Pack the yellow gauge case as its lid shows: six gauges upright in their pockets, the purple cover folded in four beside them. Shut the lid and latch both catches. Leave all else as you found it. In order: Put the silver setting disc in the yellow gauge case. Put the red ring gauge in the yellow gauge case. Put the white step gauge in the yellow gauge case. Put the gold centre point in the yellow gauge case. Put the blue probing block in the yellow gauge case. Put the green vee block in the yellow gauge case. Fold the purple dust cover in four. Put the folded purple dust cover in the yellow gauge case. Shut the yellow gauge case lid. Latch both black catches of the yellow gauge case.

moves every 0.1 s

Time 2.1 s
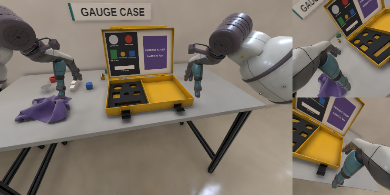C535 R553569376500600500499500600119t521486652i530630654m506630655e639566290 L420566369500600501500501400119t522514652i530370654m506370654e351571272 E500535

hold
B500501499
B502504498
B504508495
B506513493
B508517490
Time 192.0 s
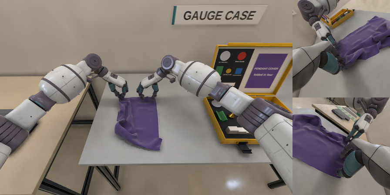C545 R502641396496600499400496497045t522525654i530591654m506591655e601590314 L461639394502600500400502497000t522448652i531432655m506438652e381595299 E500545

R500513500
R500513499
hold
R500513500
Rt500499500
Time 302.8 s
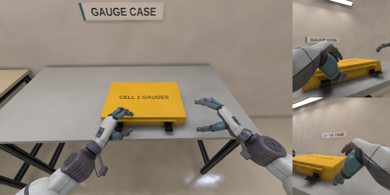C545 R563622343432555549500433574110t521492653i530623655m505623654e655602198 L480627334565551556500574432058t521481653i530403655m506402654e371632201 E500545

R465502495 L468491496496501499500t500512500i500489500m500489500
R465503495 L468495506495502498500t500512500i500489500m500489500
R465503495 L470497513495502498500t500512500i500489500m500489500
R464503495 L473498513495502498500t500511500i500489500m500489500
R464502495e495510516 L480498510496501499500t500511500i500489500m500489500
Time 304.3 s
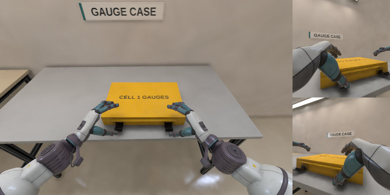C545 R531625338432555549500433575110t521492653i530623655m505623654e650613212 L463625338568555549500567426110t521507653i530377655m505377654e354615204 E500545

R498517508 L502518504
R497519513 L503521509
R498514516 L502517512
R499504515 L501506513
R500495512 L500494512
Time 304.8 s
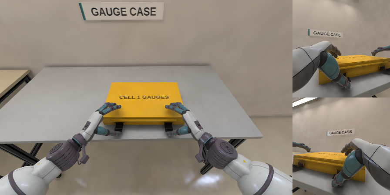C545 R530631344432555548500434575117t523486652i530623655m505623654e645618215 L465631343568554549500567426114t522511652i530377655m505377654e358620206 E500545

R501487510t498505501 L500487509
R501484508t497510502e509488514 L500484507t499494501
R501482508501500500500t496513503e509487514 L500483507t498490502
R501483510t495515503e507490514 L500483509t497489503
R500485511t498508501e505492515 L500485512t496488503
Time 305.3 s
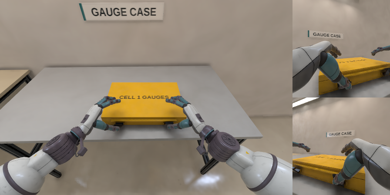C545 R530623348432555548500433575107t520496654i530623655m505623654e650612222 L464623346568555548500566425114t524511652i530377655m505377654e353615213 E500545

R500486512t499505501e505492516 L500487514t496489502
R500489514t500501500e503493516 L500490516t497493501
R501493514t501497500e501495515 L500493514t499499500
R501496511e500498509 L500496509t500502500
Re499500504 L500498505
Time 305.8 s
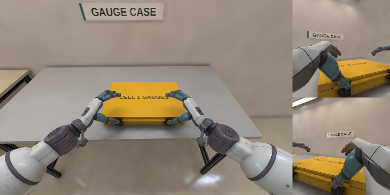C545 R530619353431555548499434575117t523485651i530623655m505623654e651609230 L464620352568555549500566425114t521511652i530377655m505376654e352613220 E500545

Rt498510502
Rt498512503 Lt499493501
Rt498514503 Lt499492502
R500499497t497515503 L500500496t499491502
R500498487t497516503 L500498486t499490502
R502492478t497516503 L498493477
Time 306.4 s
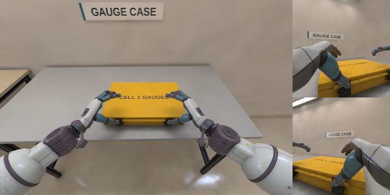C545 R530619351431555548499434575110t521492653i530623655m505623654e652608227 L464619349568555549500567425109t521506654i530377655m505376654e352612218 E500545

R506485473 L494486473t500497500
R512476473t500499500 L488477473t500503499e484476477
R519468476t501493499 L482468475t501505499e478465479
R521466481t502491499 L480465480
R517471485e519463487 L483471485
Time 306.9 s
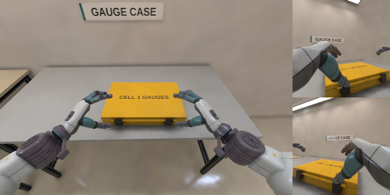C545 R537606339432555549500433574107t521496654i530623655m505623654e660595217 L457607337568555549500567426109t521506653i530377655m505376654e344600206 E500545

R511481490e512475491 L489481491t500501500
R505491496e505489496 L495492496
Re501498499
hold
hold
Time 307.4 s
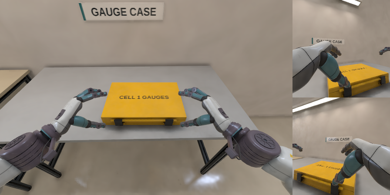C545 R540601336432555548499433574110t522493654i530623655m505623654e664589215 L454602334568555549500567426110t521507653i530377655m505376654e341595204 E500545

hold
hold
hold
hold
hold
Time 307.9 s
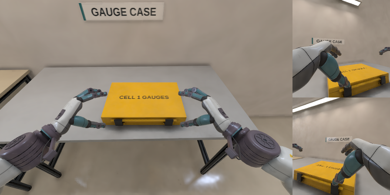C545 R540601336432555548500433574110t522493654i530623655m505623654e663589215 L454602334568555549500567426110t521507653i530377655m505376654e341595204 E500545

hold
hold
hold
hold
hold
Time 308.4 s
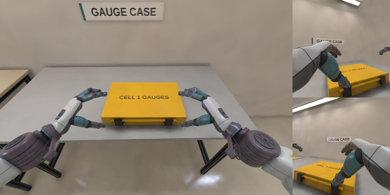C545 R540601336432555548500433574110t522493654i530623655m505623654e663589215 L454602334568555549500567426110t521507653i530377655m505376654e341595204 E500545

done
